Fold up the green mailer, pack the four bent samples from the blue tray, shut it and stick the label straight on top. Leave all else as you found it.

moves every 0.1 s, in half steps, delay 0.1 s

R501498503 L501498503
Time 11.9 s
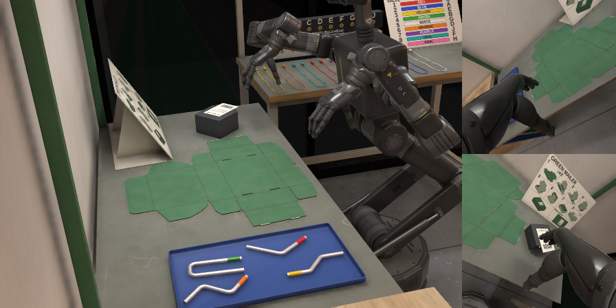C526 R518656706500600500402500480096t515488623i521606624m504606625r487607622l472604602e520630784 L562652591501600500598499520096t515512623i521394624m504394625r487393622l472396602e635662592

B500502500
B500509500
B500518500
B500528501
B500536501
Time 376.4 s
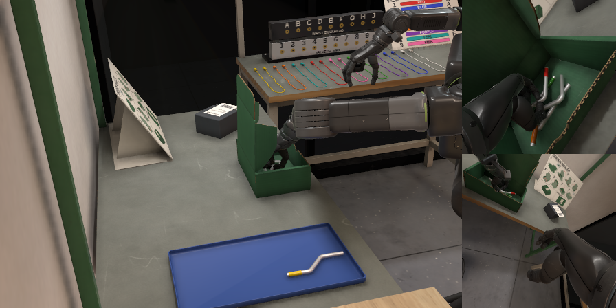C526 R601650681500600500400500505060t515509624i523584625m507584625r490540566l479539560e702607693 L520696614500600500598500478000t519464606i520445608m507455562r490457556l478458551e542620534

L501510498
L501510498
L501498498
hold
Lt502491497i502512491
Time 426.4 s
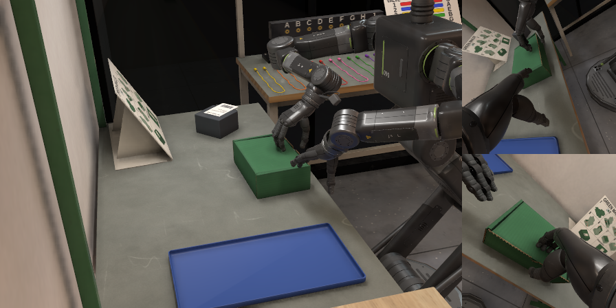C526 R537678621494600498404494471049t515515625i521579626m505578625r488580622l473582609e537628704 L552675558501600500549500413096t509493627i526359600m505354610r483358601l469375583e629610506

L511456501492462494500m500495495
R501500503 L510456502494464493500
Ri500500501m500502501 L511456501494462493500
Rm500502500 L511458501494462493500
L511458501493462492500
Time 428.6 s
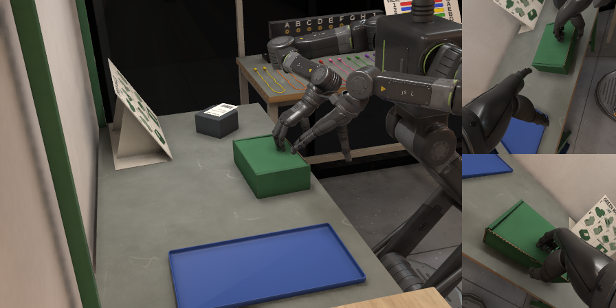C526 R537678621494600498404494471050t515515625i521579626m504579625r488580622l473582609e537628704 L557656558513599494588486454096t509493627i526359600m505348603r483358601l469375583e636605506

R499454502e495470498
R499440502e495464498
R501446503e496470498
R502466501
hold
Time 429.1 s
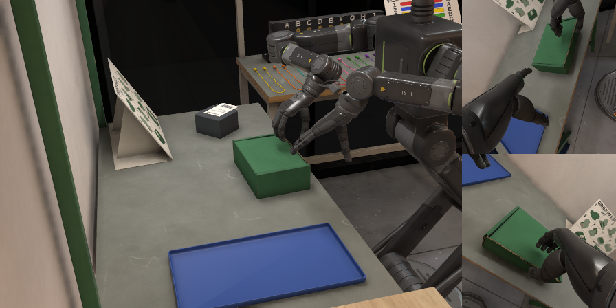C526 R537668621494600498404494471050t515515625i521579626m504579625r488580622l473582609e536622704 L557656558513599494588486454096t509493627i526359600m505348603r483358601l469375583e636605506

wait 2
R501498503
hold
R499498506
R498498508
hold
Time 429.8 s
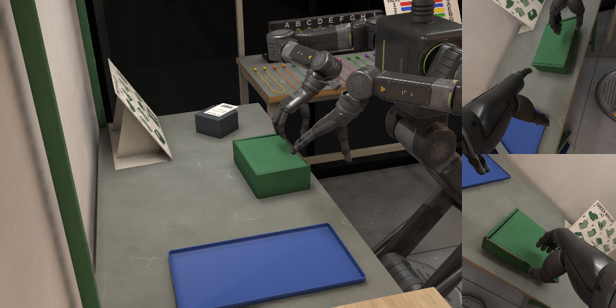C526 R537667621495600498404494471050t515515625i521579626m504579625r488580622l473582609e536621704 L557656558513599494588486454096t509493627i526359600m505348603r483358601l469375583e636605506

hold
hold
Lt506517497l494502503
Lt507525494
Lt509529490l495502502
Lt511525489
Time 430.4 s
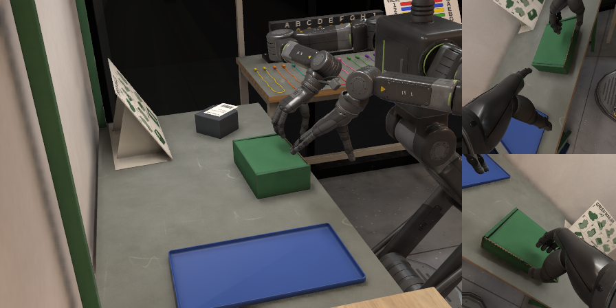C526 R537667622495600498404494471050t515515625i521579626m504579625r488580622l473582609e536621705 L557656558513599494588486454096t514507624i526359600m505348603r483358601l465377586e636605506

hold
Lt507508496l499498497
Lt511503497
Lt514502497
Lt513503496
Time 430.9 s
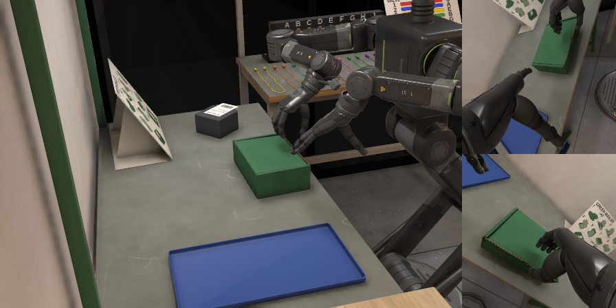C526 R537667622495600498404494471050t515515625i521579626m504579625r488580622l473582609e536621705 L557656558513599494588486454096t529530615i526359600m505348603r483358601l464379589e636605506

Lt511501497
Lt513500496
Lt513499496
Lt511499497
Lt508499498 B496498504
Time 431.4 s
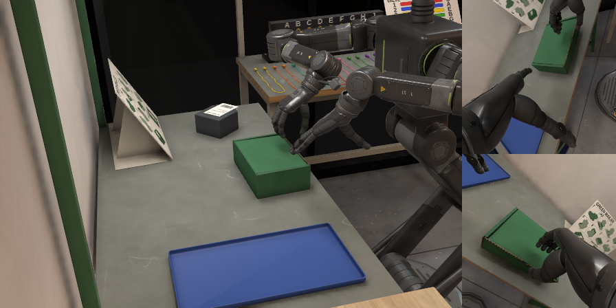C526 R537667622495600498404494471050t515515625i521579626m504579625r488580622l473582609e536621705 L557656558513599494588486454096t551532608i526359600m505348603r483358601l463379589e636605506

Lt508500497 B486491514
Lt512499494 B473483528
Lt513500492 B462475539
Lt512500493 B456471544
Lt508499495 B456472543
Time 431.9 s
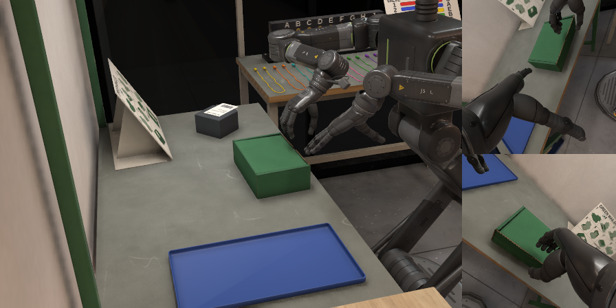C526 R546667623495600498407495465050t515515625i521579626m504579625r488580622l473582609e540621706 L571656560514599495591486461096t568530602i526359600m505348603r483358601l463379588e654605515

Lt508500494 B464477536
Lt509501492 B477486524
Lt508499493
Lt510498491
Lt509498492
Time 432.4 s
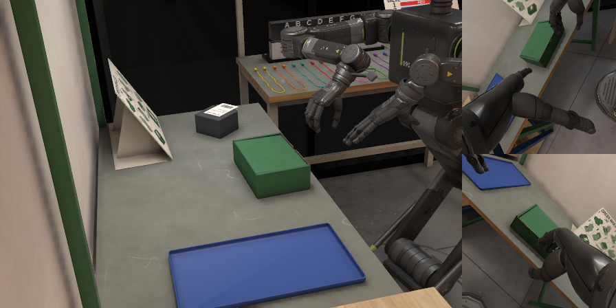C526 R563666629494600497411494455050t515515625i521579626m504579625r488580622l473582609e546621709 L594655569513599496595486471096t583526593i526359600m505348603r483358601l463379588e680605531

hold
Lt507498494
Lt508497491
Lt509497489
Lt508498488
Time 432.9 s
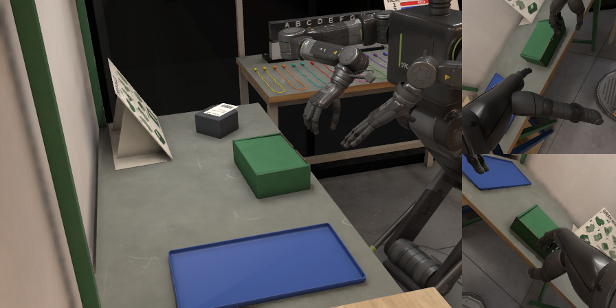C526 R562667627495600497411494455050t515515625i521579626m504579625r488580622l473582609e546621709 L593656568514599496595486471096t597521583i526359600m505348603r483358601l463379588e680605530

Lt506497492
Lt505497493
Lt505497494
R497498516499498502500t500504500i500496500m500496500r500496500l500495500 Lt505497494
R479498554496494505500t500505500i500495500m500495500r500495500l500494500 Lt505497492
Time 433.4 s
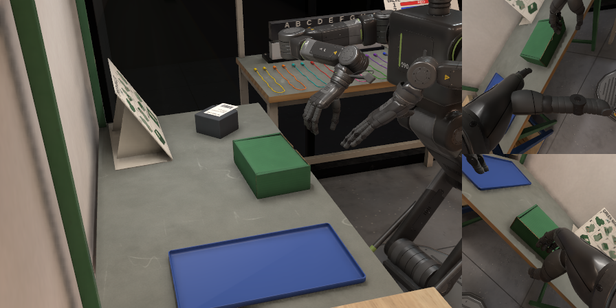C526 R562667627495600497411494455050t515515625i521579626m504579625r488580622l473582609e546621708 L593656567514599496594486471096t607517568i526359600m505348603r483358601l463379588e680605531

R464498593494492508500t500505500i500494500m500495500r500495500l500494500 Lt506497487
R456498616493490510500t500502500i500498500m499500500r500496500e514496661 Lt506497485
R455496618493488510500t501508499i500495499m500498500e532490664 Lt505496485
R455496618493488510500t500502500i500499500e552486669 Lt504496486
R456498614493490510500 Lt503496488l500499499
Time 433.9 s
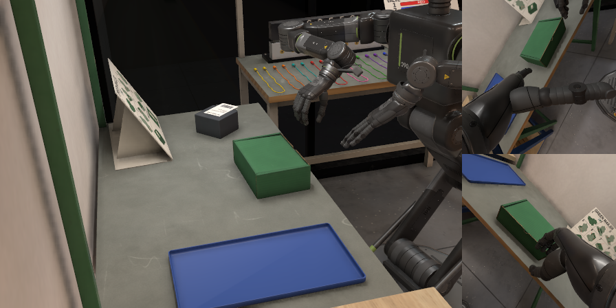C526 R553667647489599493415486449038t515521624i521573626m504574625r488573622l472575609e549620737 L593656568514599496594486470096t617507551i526359600m505348603r483358601l463378587e680604531

R455498613493490510500i500501500
R454498615493488510500 Lt502497493
R453496617491488511500 Lt502497494l500500501
R454496615491490511500 Lt502496493
R454498615493490510500 Ll500501502
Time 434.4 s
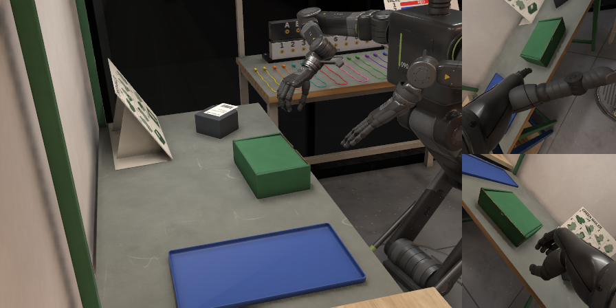C526 R542666674481597485422476442036t515522625i521572625m504572625r488573622l472575609e573618775 L593656568514599496594486471096t621501537i526359600m505348603r483358601l463378586e680605531

R453498613493490510500
R449500611491492511500
R443500606490496513500 Ll500498498
R433500599487504518500e561490521
R421498591484512521500e540504514
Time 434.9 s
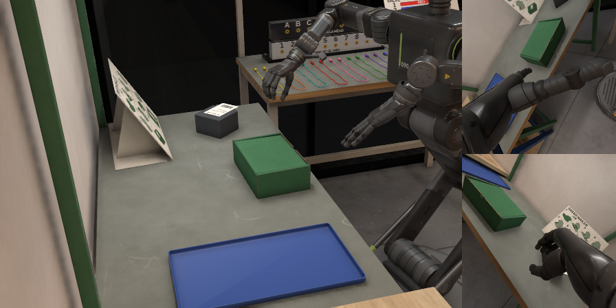C526 R530666702473594477429465439036t515522625i521572625m504572625r488573622l472575609e601612792 L593656568514599496595486471096t623496534i526359600m505348603r483358601l463380589e680605531

R419500586483516523500 Ll499500500
R420500582484516521500 Ll500501501
R430502576486514520500
R435500569487512518500
R449502558485504519500 Ll500501501
